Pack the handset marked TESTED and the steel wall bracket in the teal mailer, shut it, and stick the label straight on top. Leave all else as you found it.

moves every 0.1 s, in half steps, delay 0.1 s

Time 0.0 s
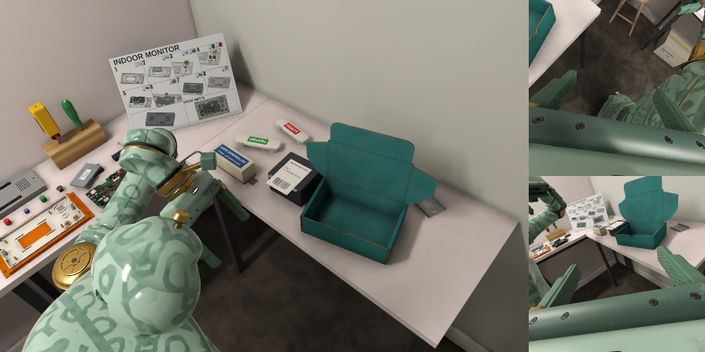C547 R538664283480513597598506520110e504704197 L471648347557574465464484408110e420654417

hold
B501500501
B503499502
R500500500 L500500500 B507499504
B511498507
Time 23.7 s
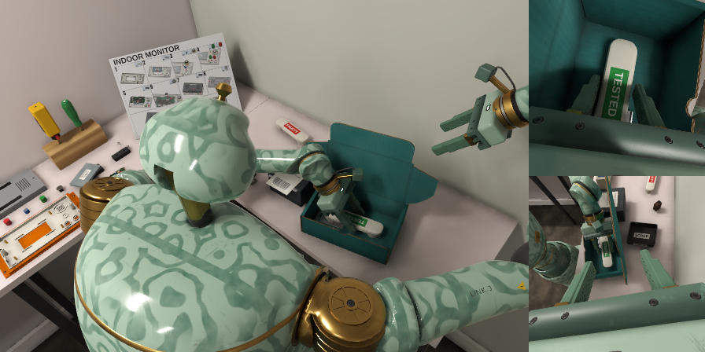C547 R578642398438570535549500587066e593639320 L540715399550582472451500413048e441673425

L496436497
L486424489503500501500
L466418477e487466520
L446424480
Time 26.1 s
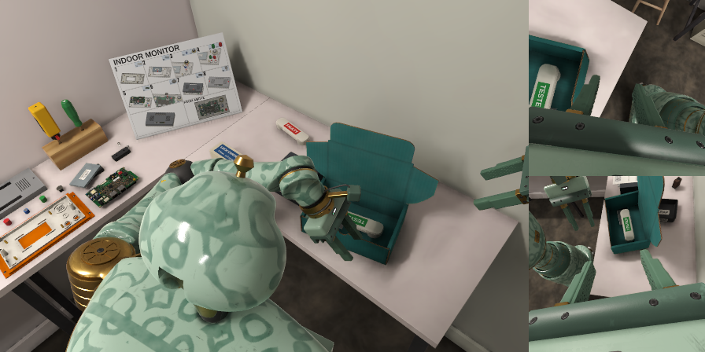C547 R587642359438570535548500588066e602639281 L531686358550582473452501412048e438661396

B489490501
hold
hold
hold
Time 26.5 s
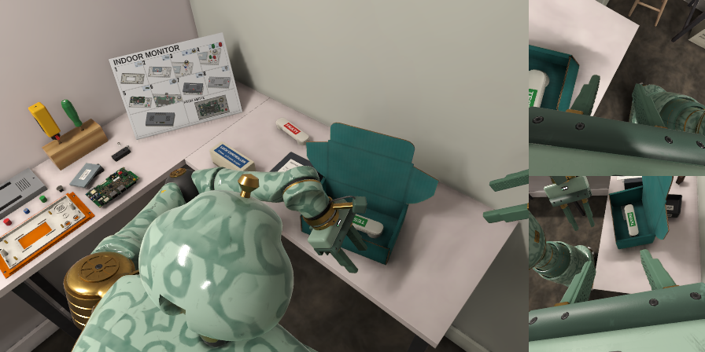C547 R588642356438570534548500588066e603639277 L531686355550582473452501412048e438661392

hold
hold
hold
hold
R490498516500500500479 L495498509495496498486
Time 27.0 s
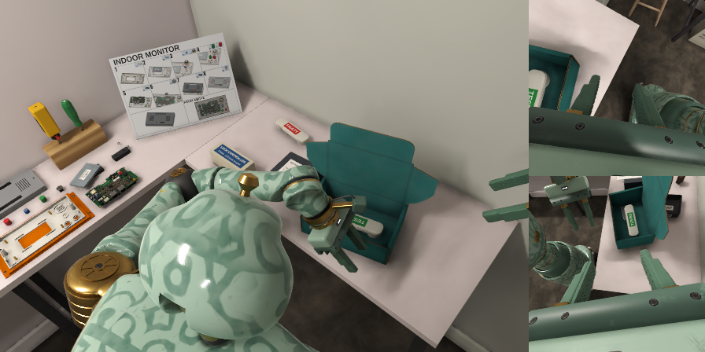C547 R588642356438570534548500588066e603639278 L531686355550582473452500412048e438661392

R480496537 L489496519489490496500
R465496564 L480496537483484493500
R453494586 L476496547478480491500
R448494597502502499500 L473494554473478491500
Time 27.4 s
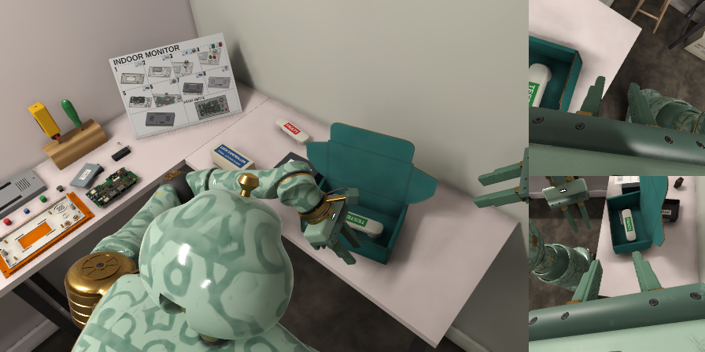C547 R584642364438570534548500588045e601638285 L529686359554579471458495409034e433664392

R447492600 L472494556471476492500
R448492599 L472494556472476489500
R448494602501502497500 L474494555472476489500
R447504600 L472494556472474489500
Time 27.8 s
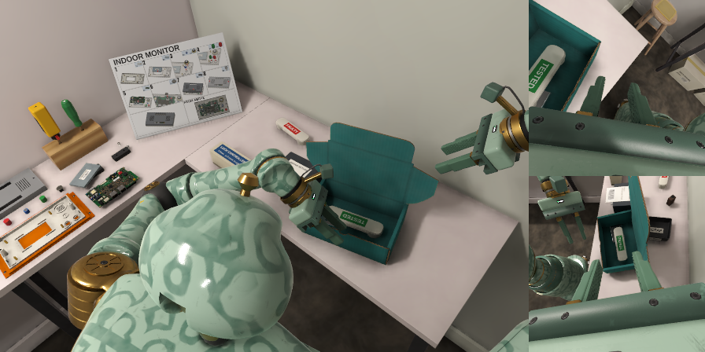C547 R573641385438570534548500588045e591634303 L524685371565568466473479406034e420670391

R445516596 L471494559472474489500
R448534579 L473494558473476491500
R450548562 L473494558471476492500
R460558542 L473494558471476490500
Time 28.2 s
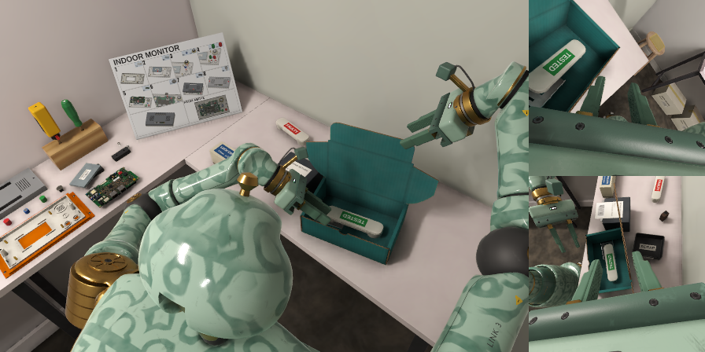C547 R562644405438571534548500587045e575628320 L518684383576556466488461409034e410675387

R467560528 L472494556472476489500
R473552518 L472494556473474491500
R478540511 L471492559473474491500
R487522504 L471492559472476489500
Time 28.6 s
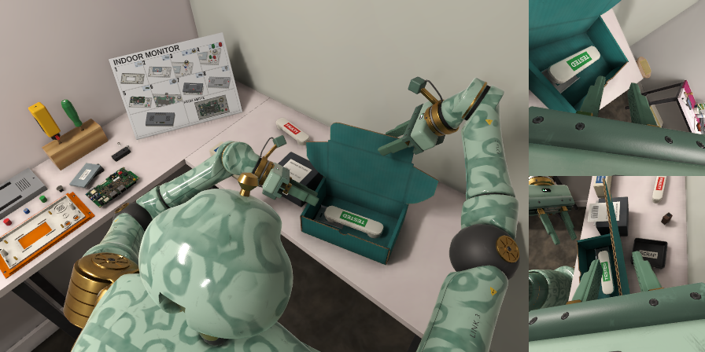C547 R554657412438571535549500587045e570634325 L512683396585544470501443418034e403678383

L472494561472476489500
L472496561472476489500
L472496561473474491500
L471494559473474491500e492516484
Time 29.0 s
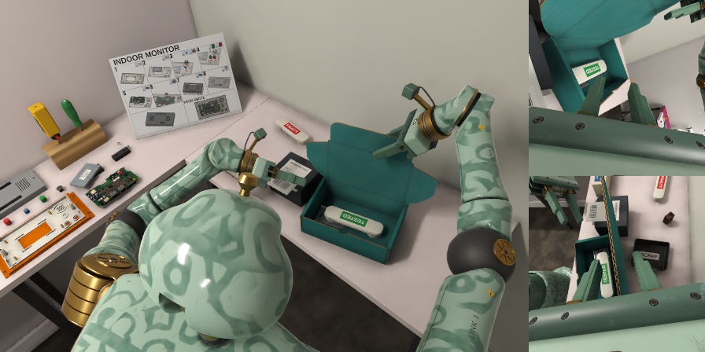C547 R553660412439571535549500587045e570637325 L506682409592532478510427433034e398681380

L471494559472476489500
L475496557471476490500
L478496555471476490500
L485494552473474491500
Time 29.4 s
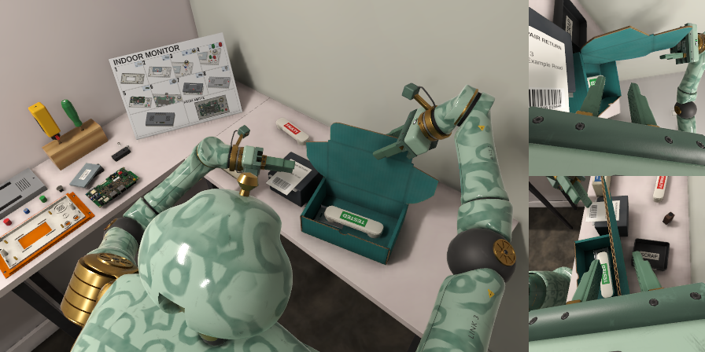C547 R553660412439571535549500587045e570637325 L500681423597521492515412455034e397684377

L493494548473474491500
L502496544473476491500
L508496539473476491500
L513496536473474491500
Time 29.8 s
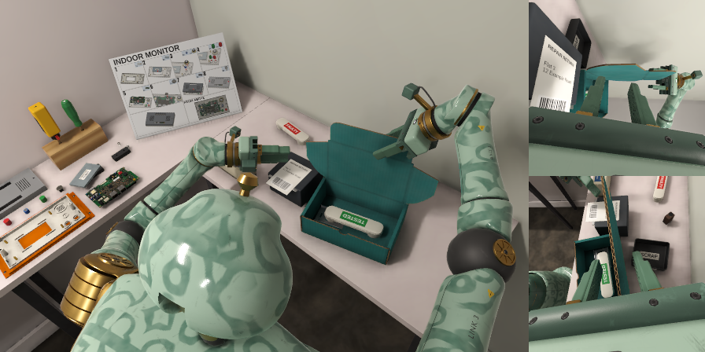C547 R553660412439571535549500587045e570637325 L498680432599515504516405474034e399686376

L518496531472474489500
L523496529472474489500
L529496528473476491500
L539496525476480492500
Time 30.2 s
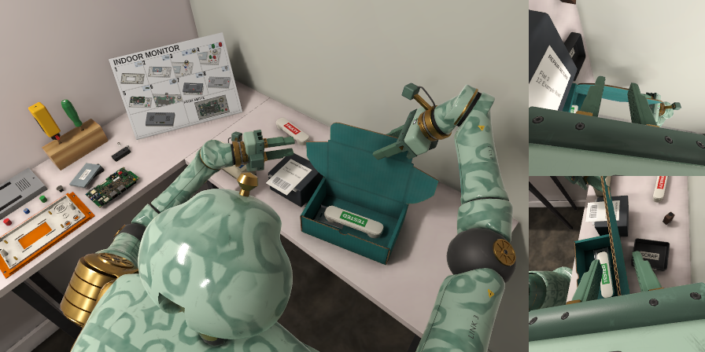C547 R553660412439571535549500587045e570637325 L502679440597511520512401497034e403688376

L549500523479484495500
L550500515489490496500
L544502507
L525502501
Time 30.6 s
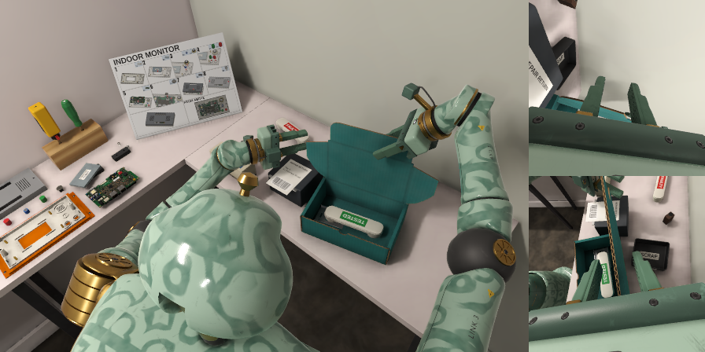C547 R553660412439571535549500587045e570637325 L512679445595510530507401512034e411688378

hold
hold
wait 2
R497498499500500500460
R496498497500502500460
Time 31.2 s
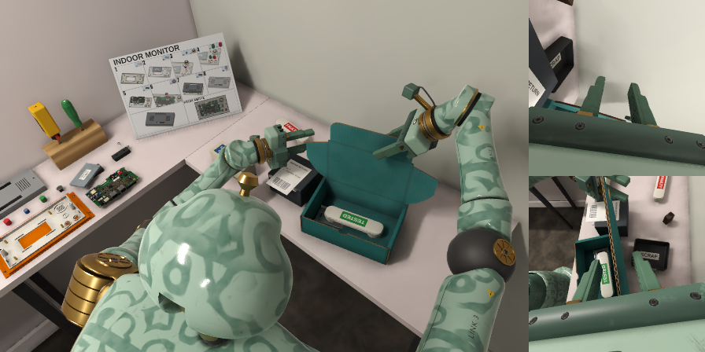C547 R553660412439571535549500587045e570637325 L515680445595510531507401512034e414688378

R496498497502502499460
R499500498504500498486
R499502498511500495500
R499506498520500490500e530542479
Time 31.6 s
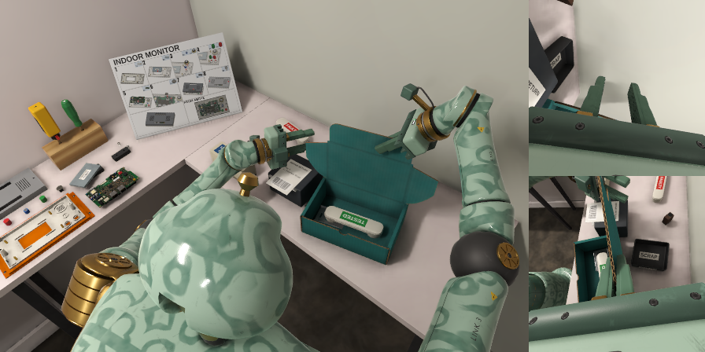C547 R552660412439571536550499587002e571638324 L515680445595510531507401512034e414688378

R498508496527498487500
R496508497530498483500
R496510496533498481500
R496510496536498482500 L501500497
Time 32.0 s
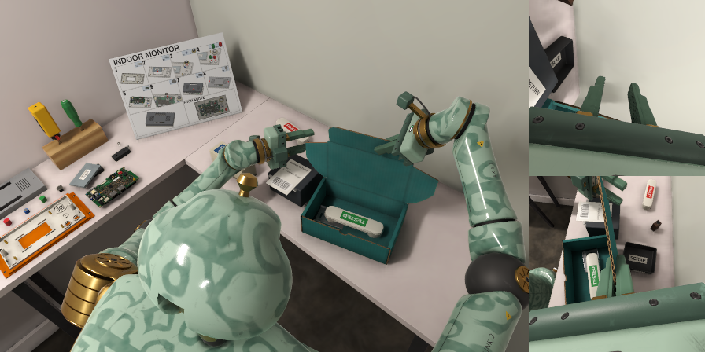C547 R552660412446569548549479585002e578646318 L515680445595510531507401512034e414688378

R496510496536498482500 L505500488
R494510496535498481500 L509502478
R494510496535498481500 L494500461e479516484
R494510496535498481500 L476498447e458520474
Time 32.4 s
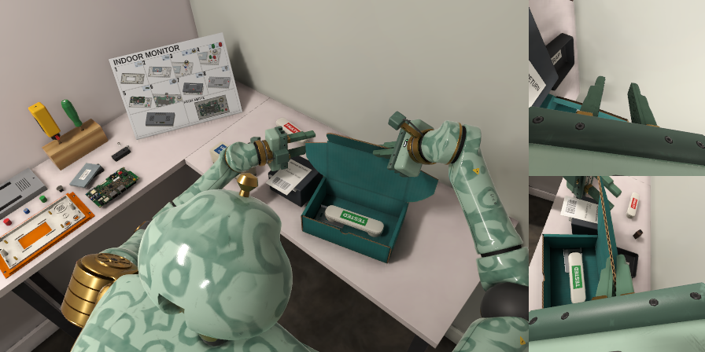C547 R552660410456562565544452576002e584656310 L516680443595510531507401512034e413689378

R494510496533500481500 L477498435
R495510498533500481500 L492498430500502500500
R496510497535500481500 L509498437499506498500
R496510497535500481500e495550471 L522498449499510498500
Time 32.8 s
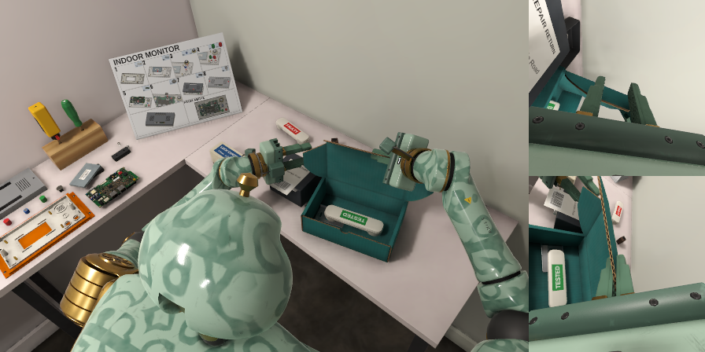C547 R551661409464550579535429561002e586665303 L512680430594511531507401512034e405693372

R496510500533500481500 L532498462499514498500
R496508500535500481500 L539498470499518498500
R496508500535500481500 L538498477498520496500
R496508500535500481500 L530498483496520497500
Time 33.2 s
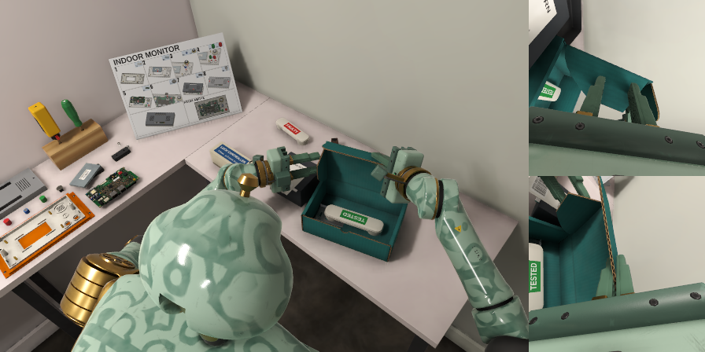C547 R551663408470533590524411540002e585675296 L518680422597510522507401512034e407694372

R496506500535500481500 L508502494497518499500
R496506500535500481500 L487502504500518500500
R494506501535498481500 L471500519499518498500
R496506500534498479500 L464498527499518498500
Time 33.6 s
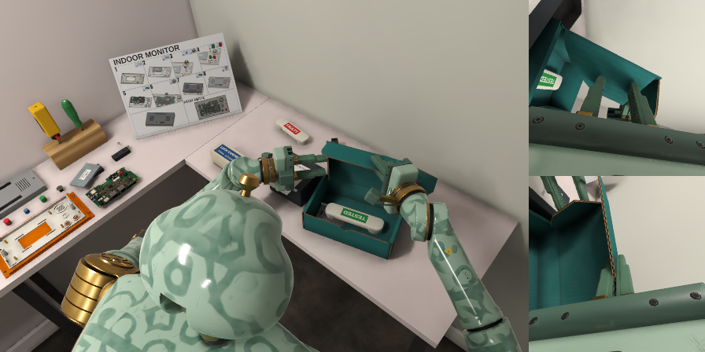C547 R550665408474513596510402517002e582683291 L520680420599509508507401512034e410692374

R496506497534498479500 L468500534499518498500
R499506498535500481500 L474496533499518498500
R502506499530500483500 L487484520497512499500
R501504497521500488500 L498468505496508500500
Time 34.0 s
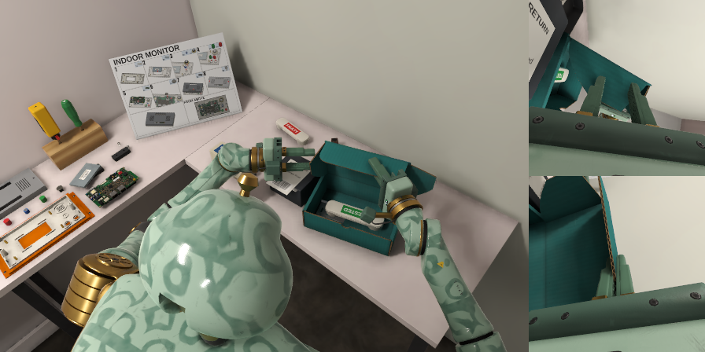C547 R550666408474493596496400492002e579688287 L514680426600507494507401512034e411688378

R499496498499500498500 L503444496493506504500
R499494498478500509500 L510428493491508504500
R499490498468500516500 L534438483493508504500
R500492500466500517500 L560458473496506500500
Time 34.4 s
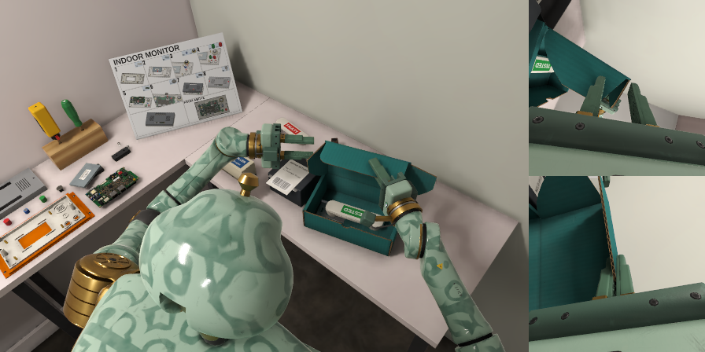C547 R550666409474493596496400491002e579688287 L515669427599508488510402517034e412682383

R500492500466500517500 L576478465
R499494498468500516500 L579490461
R491498500480498510500 L574496452
L560498455500500500500
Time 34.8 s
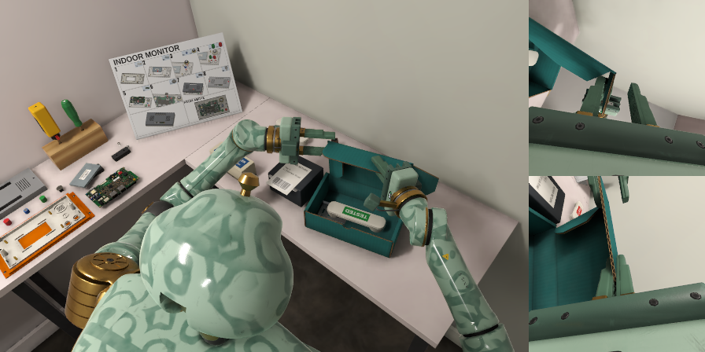C547 R551665408474513596509402516002e581684291 L529664420599508486511402518034e421680385

R497498499 L541498462
L526496472
L514498484
hold
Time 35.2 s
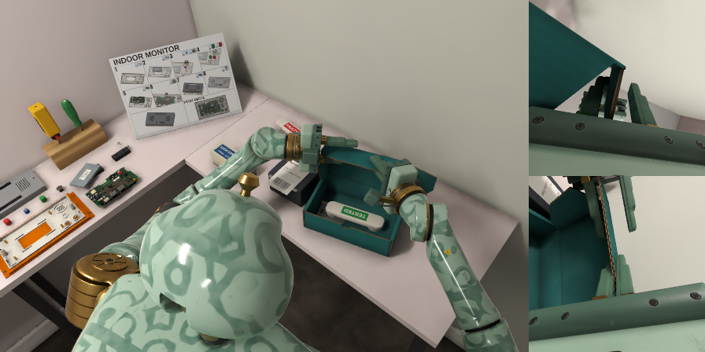C547 R550665408473515595511402519002e582683291 L539664413599508486511402518034e426681384

hold
hold
R496498502499500498532 L503504496500500500466
R498498501 L503506496
R509496491 L503506496
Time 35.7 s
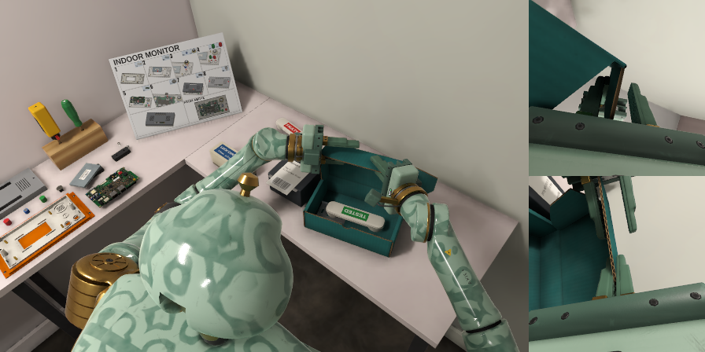C547 R551665408473515595511402519002e582683291 L539664412599508485511402518022e427681384

R530498479
R554494465
R573494453
R585498447
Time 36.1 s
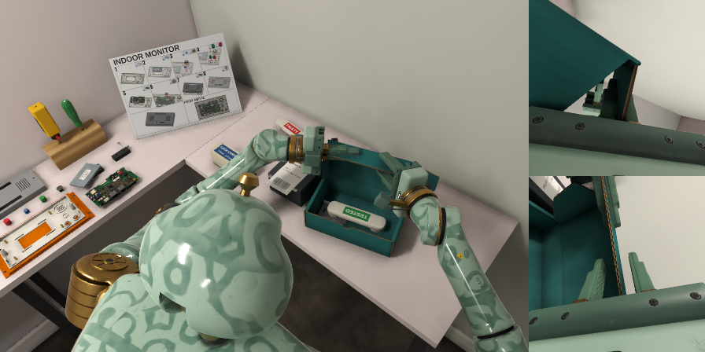C547 R557664404473516595511402519034e586681286 L539665412599508485511402519002e427681384

R590508451498500501500
R592526466495500503500e524480448
R591542482493502504500
R588552501491502504500
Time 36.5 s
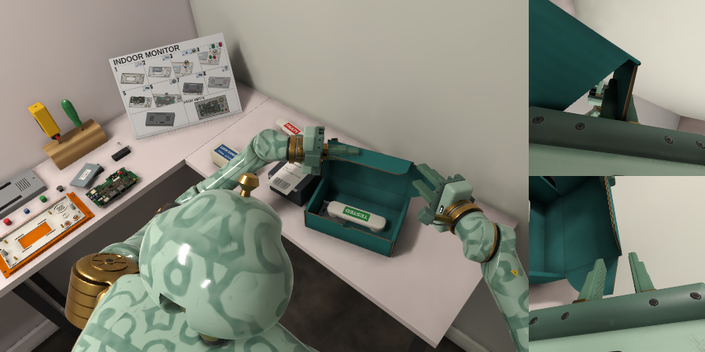C547 R575666394473517595511403520034e594675273 L539665412599508485511402519002e427681384

R580550518490502503500
R539542543492502502500
R496534560
R475522557497500499500
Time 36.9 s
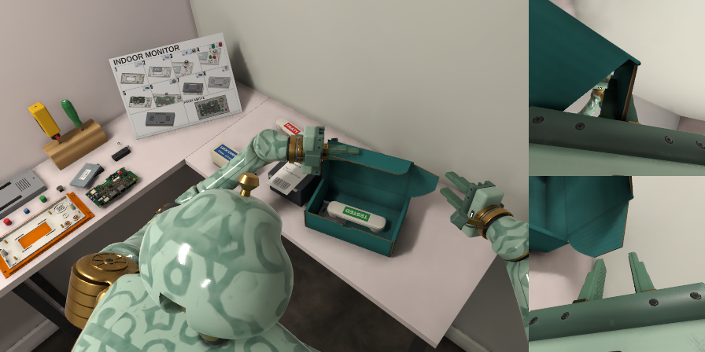C547 R590678400474522594514405527034e591676279 L539665412599509485511402519002e427681384

R474512542
R475508526
hold
R478508509499498503500 L510500488
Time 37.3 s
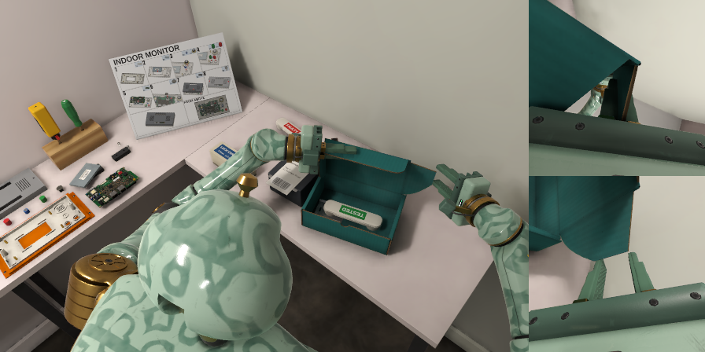C547 R589679406475523594514405527033e590676284 L538665413599510488512402518002e425681384

hold
R479508506
R480508505
R491506504
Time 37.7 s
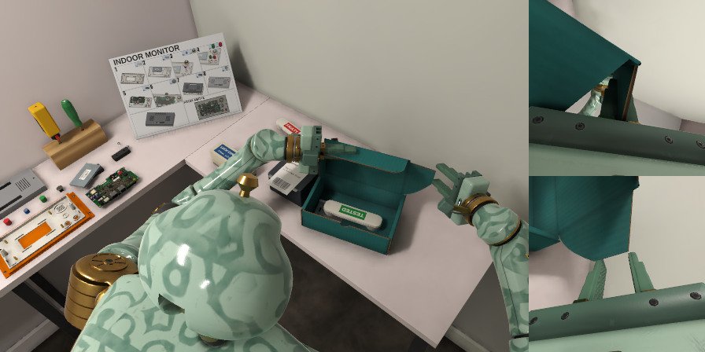C547 R589679406476523594514405526033e590676284 L538665413599510488512402518002e425681384

R504506504
R510504511
R510500520
R498496523
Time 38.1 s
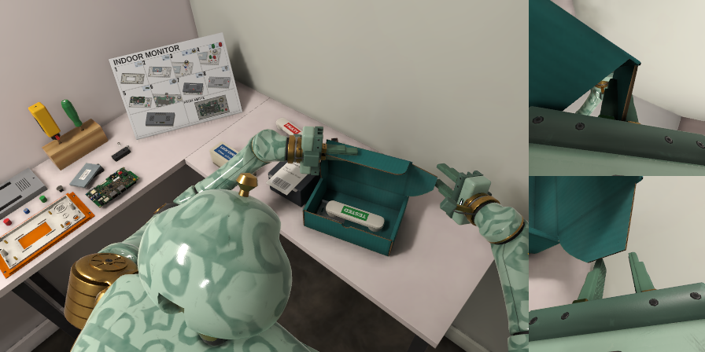C547 R591680408474523594514405527034e589676286 L539665412599508486511402519002e427681384

R486496525
R488498517
hold
hold
